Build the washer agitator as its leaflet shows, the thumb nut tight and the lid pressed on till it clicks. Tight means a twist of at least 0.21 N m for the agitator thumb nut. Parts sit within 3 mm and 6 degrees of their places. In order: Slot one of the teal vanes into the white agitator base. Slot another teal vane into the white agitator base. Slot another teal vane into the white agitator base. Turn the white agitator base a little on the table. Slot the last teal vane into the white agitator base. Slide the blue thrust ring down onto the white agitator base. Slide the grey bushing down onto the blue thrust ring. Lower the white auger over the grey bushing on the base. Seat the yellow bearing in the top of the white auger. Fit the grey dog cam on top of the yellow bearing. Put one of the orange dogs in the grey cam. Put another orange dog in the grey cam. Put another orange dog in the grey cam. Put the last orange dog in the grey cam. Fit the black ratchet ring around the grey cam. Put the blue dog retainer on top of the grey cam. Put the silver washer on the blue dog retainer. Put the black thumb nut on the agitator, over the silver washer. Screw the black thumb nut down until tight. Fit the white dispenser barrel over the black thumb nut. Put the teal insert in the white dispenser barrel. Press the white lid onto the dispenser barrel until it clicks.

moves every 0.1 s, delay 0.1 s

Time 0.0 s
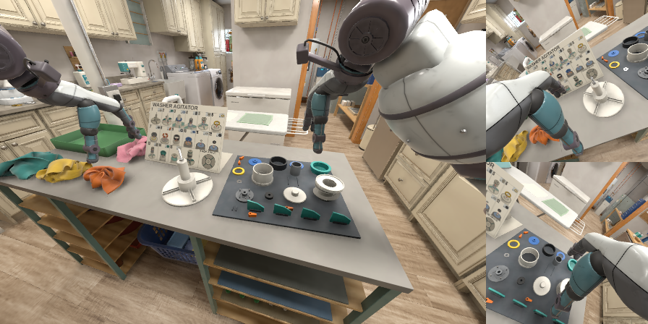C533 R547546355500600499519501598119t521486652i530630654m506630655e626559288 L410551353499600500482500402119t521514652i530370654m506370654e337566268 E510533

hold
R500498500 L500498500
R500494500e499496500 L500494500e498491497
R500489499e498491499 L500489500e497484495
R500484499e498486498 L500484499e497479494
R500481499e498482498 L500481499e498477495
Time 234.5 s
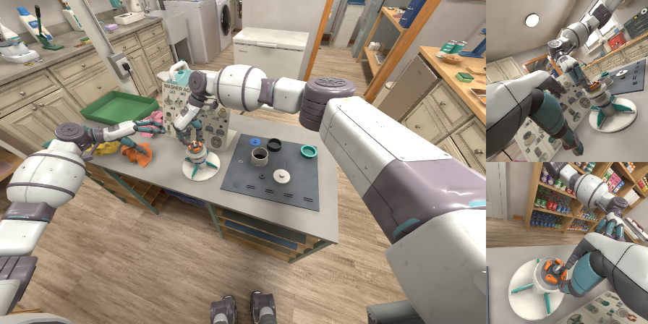C553 R440635386504600499413503451017t521531654i523584655m508554593e553562345 L395633382552581528429559461119t521514652i530370654m506370654e359613251 E494552

R500485501e501488502
R500477500
R500475500
R500482499t500501500
R500490500
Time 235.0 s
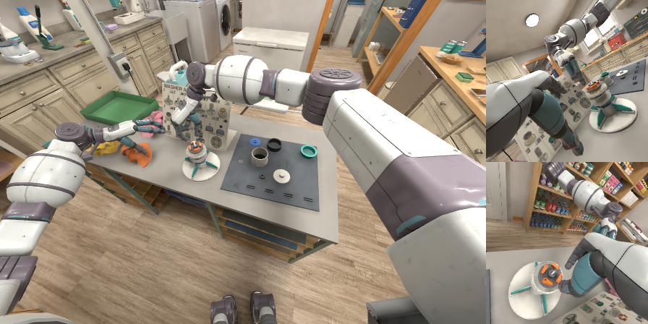C553 R440626386503600500413503451017t521531654i523584655m508554593e554556346 L395633382552581528429559461119t521514652i530370654m506370654e359613251 E494552

hold
hold
R500500500
hold
Rt500498500i500502500m500500501
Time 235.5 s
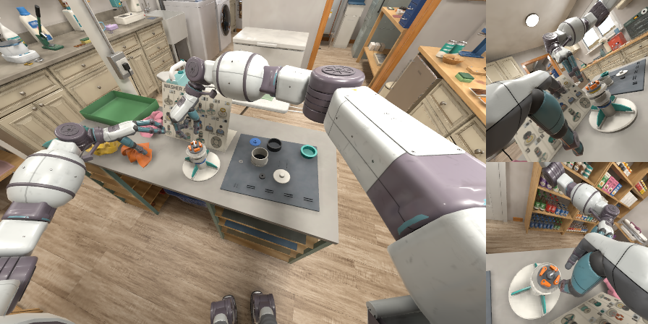C553 R440624386504600499413503451016t521532654i523584655m508554593e554556346 L395633382552581528429559461119t521514652i530370654m506370654e359613251 E494552

Rt500489502i500513502m499501514
Rt500473502i505529502m498512538
Rt500465500i505535500m498547556
Rt500466496i507532496m501572545
Rt500478496i507518496m502563522
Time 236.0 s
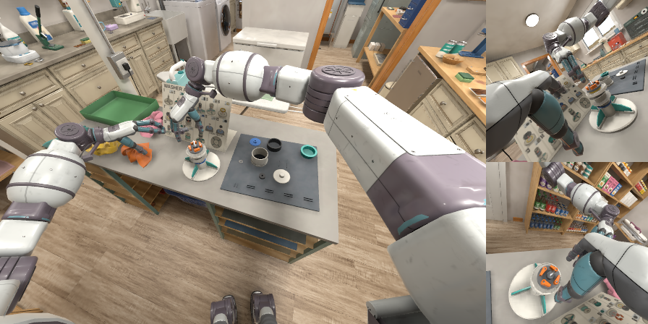C553 R440624386504600499413503451091t521498655i528622656m506595651e554556346 L395633382552581528429559461119t521514652i530370654m506370654e359613251 E494552

Ri506508498m503530503
Rm501511499
hold
hold
hold
hold
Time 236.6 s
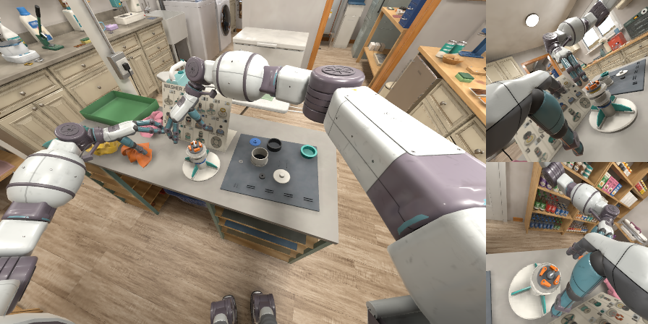C553 R440624386504600499413503451119t521486652i534629654m509630654e554556346 L395633382552581528429559461119t521514652i530370654m506370654e359613251 E494552

hold
R502500501500501500500
R506500503500503500500t500501500i500499500m500499500
R515500508500505500500i500499500
R525501512500507500500t500502500i500499500m500498500e524496500
R537502517500510500500e535496498
R547502520500513501500t500502501i501505498m500497500e544498496
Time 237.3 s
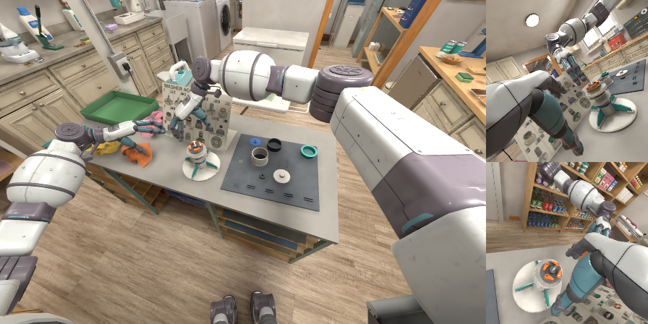C553 R448624389504600499409503458117t521488652i533623656m509629654e564554346 L395633382552581528429559461119t521514652i530370654m506370654e359613251 E494552

R554503522500515501500e551499492
R558505520500515501500t500503501i500504499e552499490
R560507517500514501500t500504501i500504499e553500487
R561506514500513501500t500507502i500502500m500497501e552500485
R561508511500512500500t500501500m500497500e550500483
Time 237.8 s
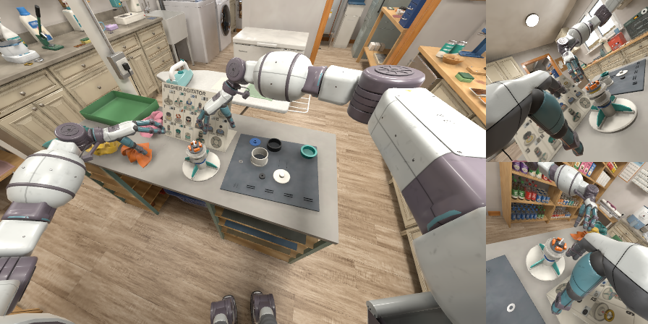C553 R477627400502600499401502483114t521492653i534626655m509626654e591554340 L395633382552581528429559461119t521514652i530370654m506370654e359613251 E494552

R562509509500511500500t500501499i500497499m500496500e548501481
R562510508500511500500t500499499i500498500m501500500e547501478
R562511508501512500500t500502500m500498500e544501477
R561513509500514500500t500501500i500499500m500498500e541501476
R560514511500515501500t500503500i500496500m500496500e538502476
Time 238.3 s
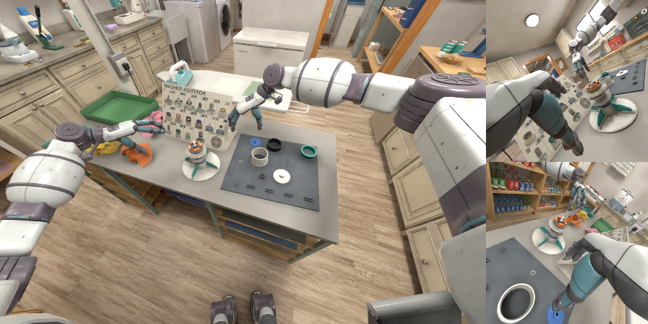C553 R509632404501600499400501505108t522495653i534623655m509622654e615555328 L395632382552581528429559461119t521514652i530370654m506370654e359613251 E494552

R560514513501517500500m500497500e535501476
R558516513501517500500i500501500e531502477
R550520512501516500500t500506501i500499500m500496500e524504480
R541526509500513500500t500502500i500498500m500498500e517507485
R527527507500509500500t500502500i500499500e509509492
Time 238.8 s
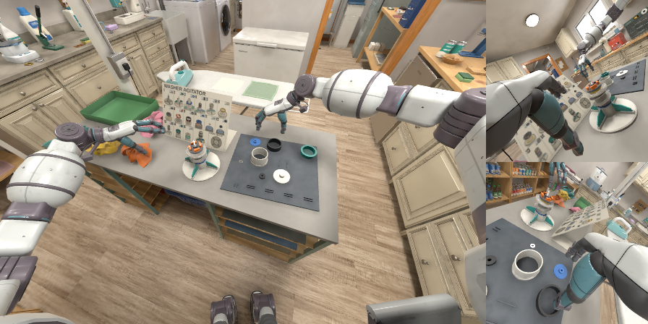C553 R538641411500600500406500534099t522499654i533620655m509617654e630557318 L395633382552581528429559461119t521514652i530370654m506370654e359614251 E494552

R514526504500505500500t500505500i500498500m500498500e503510496
R504519502t500499500m500501500e499507499
R501509501m500501500
R500504500m500501500
hold
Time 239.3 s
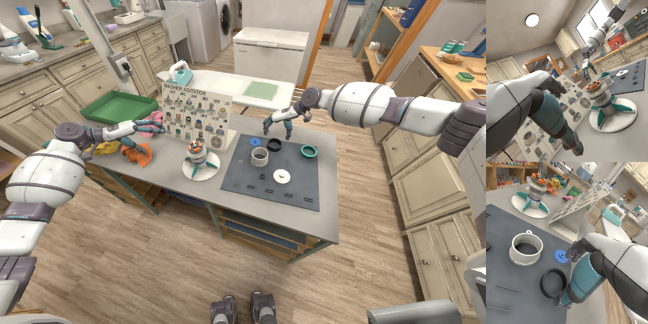C553 R545651412500600499409500540097t521500654i533617655m509617654e630560316 L395632382552581528429559461119t521514652i530370654m506370654e359613250 E494552

hold
hold
hold
R500506500
R500512500
R499522500
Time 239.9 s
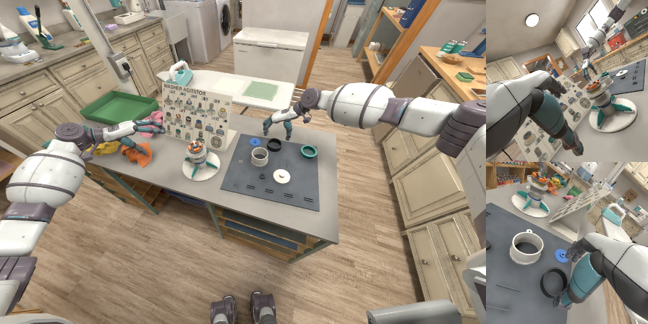C553 R545652412500600500408500540097t521499654i533617655m509617654e629561317 L395632382552581528429559461119t521514652i530370654m506370654e359613251 E494552

R499526501
R500528500
R501524500
R500518499e496506501
R499511500
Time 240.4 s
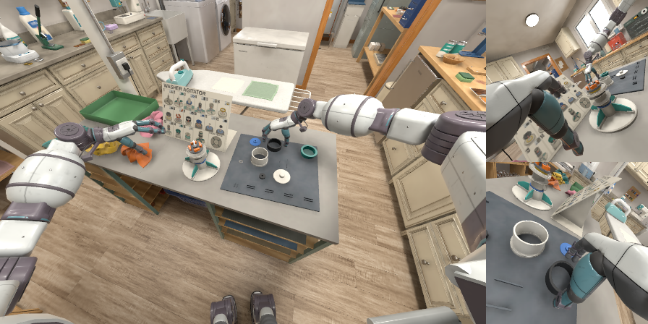C553 R544665412500600499408500540098t521499654i533617655m509617654e626568317 L395632381552581528429559461119t521514652i530370654m506370654e359613250 E494552

R499505500
hold
R501500500
Rm500498500
Rt500503500i500497500m500495500
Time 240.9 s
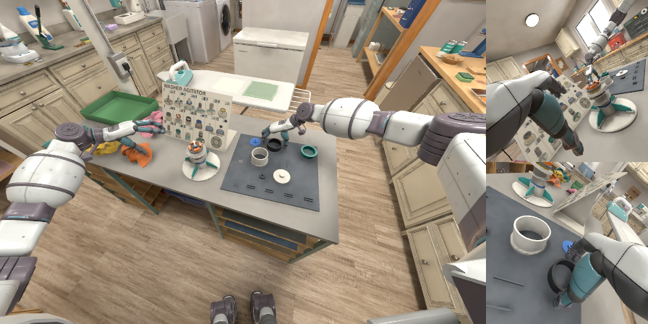C553 R544667412500600500408500540097t521499654i533617655m509617654e626568318 L395632382552581528429559461119t521514652i530370654m506370654e359613251 E494552

Rm500495500
Rt500503500i500497500m500495500
Rt500503500i500497500m500495500
Ri500497500m500495500
Rt500503500i500497500m500495500
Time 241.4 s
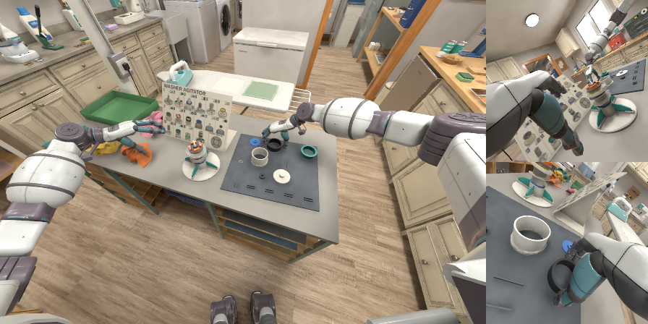C553 R544667412500600500408500540087t522503654i533613655m509610654e626568318 L395632382552581528429559461119t521514652i530370654m506370654e359613251 E494552

Rt500503500i500497500m500495500
Ri500497500m500495500
Rt500503500i500496500m500499500
Rt500498500m500501500
Ri500496500
Ri500496500
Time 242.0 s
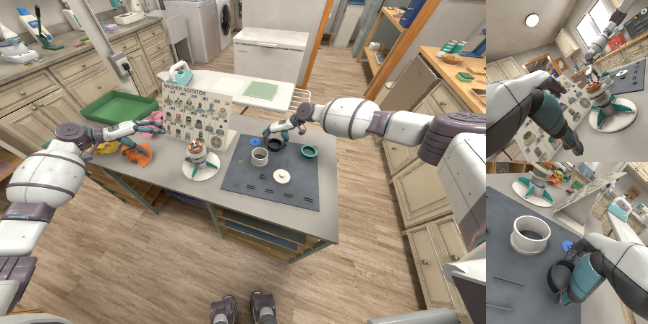C553 R544667412500600500408500540081t522504654i533607655m509606654e626568318 L395632382552581528429559461119t521514652i530370654m506370654e359613251 E494552

hold
Rt500499500i500496500
Rt500504500i500499500m500498500
Rt500514500i500495499m500493499
Rt501523499i500491499m500489498
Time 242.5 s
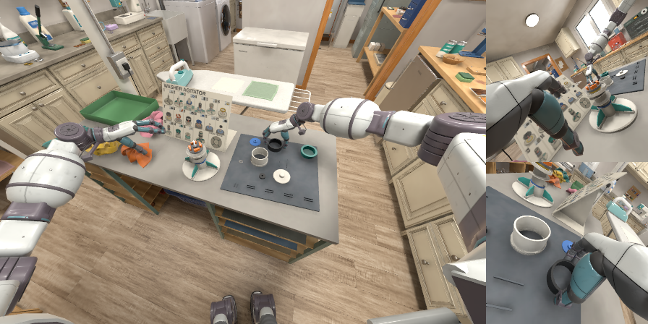C553 R544667412500600500408500540078t521505654i533604655m509604654e626568318 L395632382552581528429559461119t521514652i530370654m506370654e359613251 E494552

Rt501523499i499489499m500490498
Rt501524498i499486499m500487498
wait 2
Rt501524499
hold
R500497500
R500493500
R498484499
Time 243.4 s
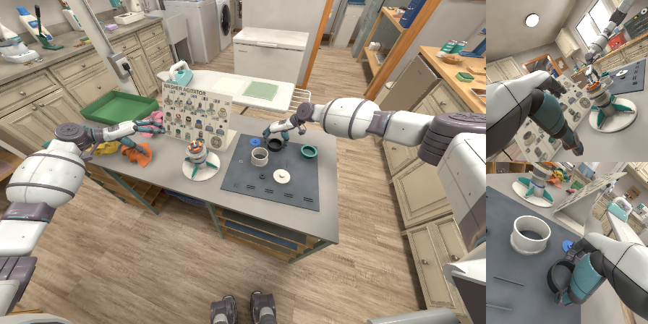C553 R544666412500600500408500540076t521506653i534603654m509603654e626568317 L395632381552581528429559461119t521514652i530370654m506370654e359613250 E494552

R495476498
R485470496
R474468492e500479505
R461469487e496477508
R452469485e491479511
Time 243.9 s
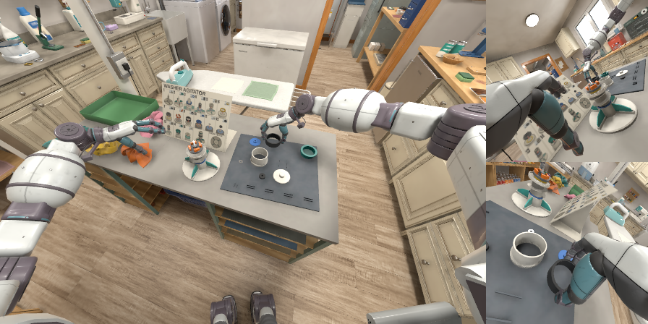C553 R536653410500600500409500540076t521506653i534603654m509603654e627559319 L395632382552581528429559461119t521514652i530370654m506370654e359613251 E494552

R447472482e487482513
R446473482t502525499e484482515
R445474483e481482516
R444476482e478484517
R444477481e475485517
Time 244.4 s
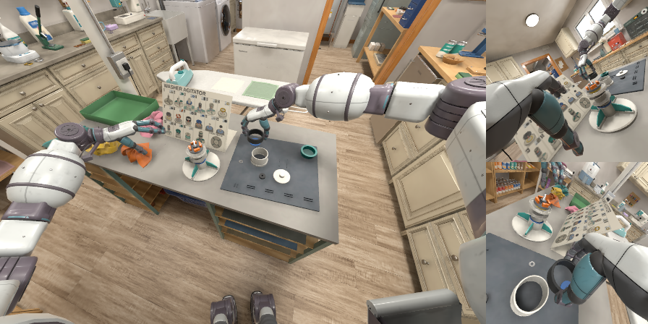C553 R508638401500600500409500540076t522506653i534603654m509603654e618549327 L395633382552581528429559461119t521514652i530370654m506370654e359613251 E494552

R444479481e472486517
R443479481e470487518
R443480481e468487518
R444481480e466488517
R444476482e464486515
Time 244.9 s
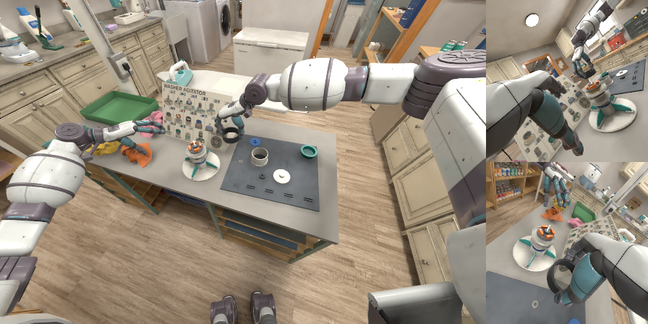C553 R479628390500600499408501540076t522506653i534603654m509603654e601542337 L395633381552581528429559461119t521514652i530370654m506370654e359613250 E494552

R445477481e462487514
R446479481e461488514
R451483484e463491512
R458490486e467495509
R470498491501500501500e475499506
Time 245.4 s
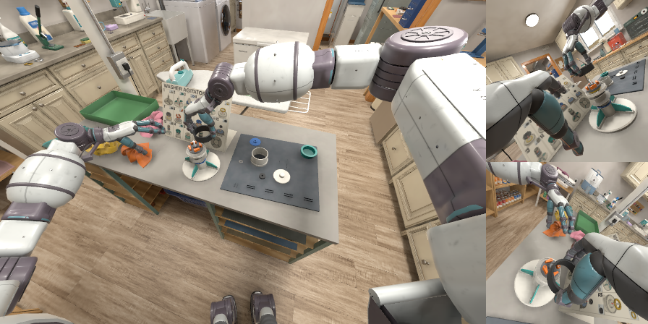C553 R451617381501600499408501540076t522506653i534603654m509603654e582537343 L395633381552581528429559461119t521514652i530370654m506370654e359613251 E494552

R481507494
R492511497
R498507500
R501503501
hold
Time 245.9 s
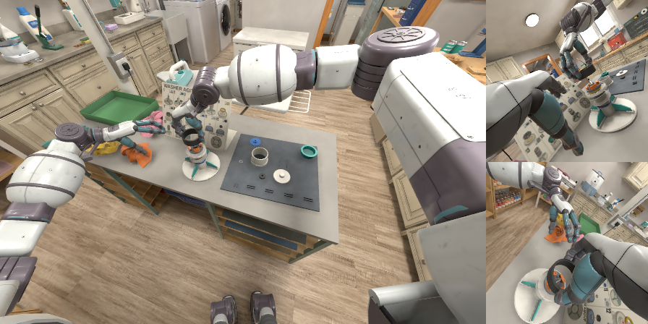C553 R444620379500600500408500540076t522506653i534603654m509603654e577539344 L395632382552581528429559461119t521514652i530370654m506370654e359613250 E494552

hold
hold
hold
R499504501
R498507502500500499500
R498512502
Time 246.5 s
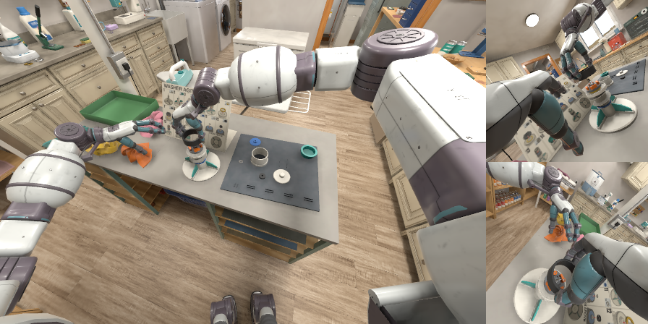C553 R443621380500600500408500540076t522506653i534603654m509603654e576540345 L395632382552581528429559461119t521514652i530370654m506370654e359613251 E494552

R498516501
R499521500
R500522500t503525499e496510500
R500519500
R500513500
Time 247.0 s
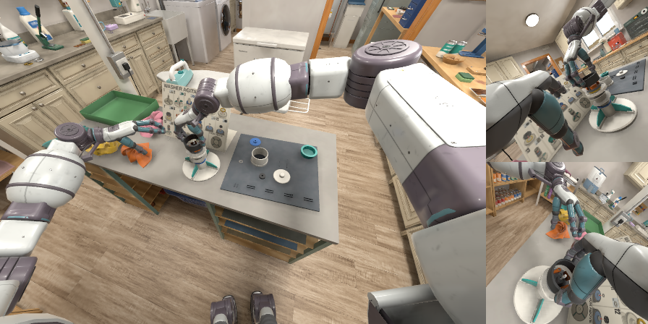C553 R443631380501600500408501540076t522506653i534603654m509603654e574545345 L395632382552581528429559461119t521514652i530370654m506370654e359613251 E494552

R500510500
R500507500500500499500
R499505499498500496500
R499504499498500495500
R499504499499500496500
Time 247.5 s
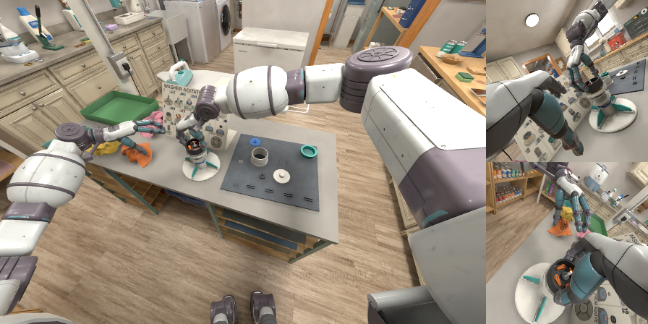C553 R443635380504600499408504540076t523506653i534603654m509603654e571546345 L395633382552581528429559461119t521514652i530370654m506370654e359613251 E494552

R499504499
R500502500
R500502501
R499501501t500525499
hold
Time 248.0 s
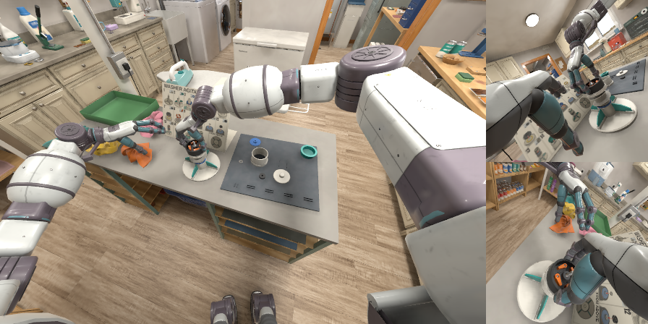C553 R443637380507600498409507540076t523506653i534603654m509603654e570547346 L395633382552581528429559461119t521514652i530370654m506370654e359613251 E494552

R499501500500500502500
R501502499501500504500
R503502499502500504500
R503502499502500503500
R501502500501500502500
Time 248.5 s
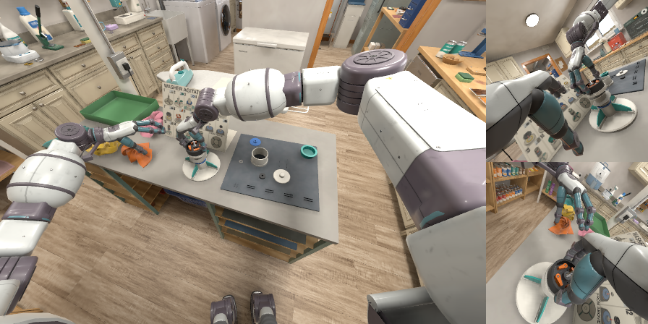C553 R443638380502600500408502540076t522506653i534603654m509603654e573549345 L395633382552581528429559461119t521514652i530370654m506370654e359613251 E494552

R500502501
hold
R500502501
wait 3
R500502502
R500501503e498497501
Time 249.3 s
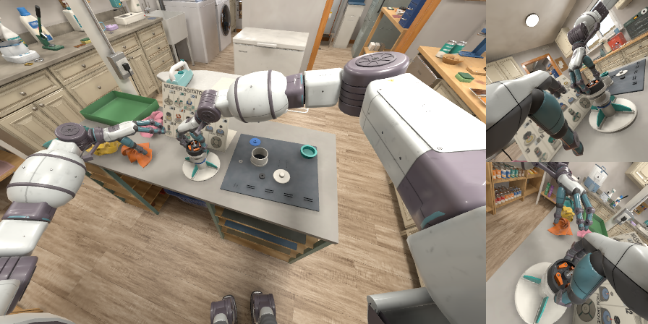C553 R443638380501600501408500540076t522506653i534602654m509602654e574549345 L395633382552581528429559461119t521514652i530370654m506370654e359613251 E494552

hold
hold
R500501501
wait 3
Rt500513500i499494500m500494499
R500500500t500501500i500499500m500499500
Rt500499500i500501500m500501500
hold
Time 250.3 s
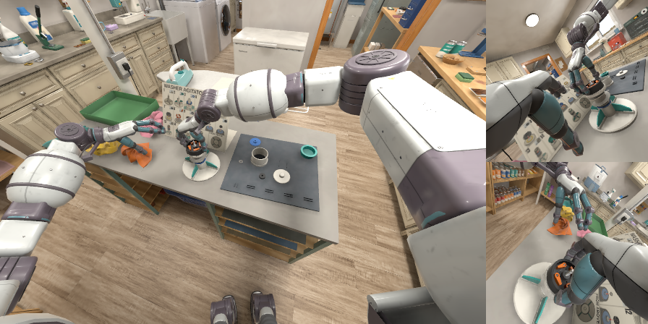C553 R443638381501600501408500540079t522504653i534604654m509604654e573548345 L395633382552581528429559461119t521514652i530370654m506370654e359613251 E494552

Rt500500501i500501500m500501500
Rt500499500i500501500m500501500
Rt500496500i500506500m500506500
Rt500493499i500511500m500511500
R500497500i500511500m500511500
R500492500t499498500i500506500
R500484501t499501500
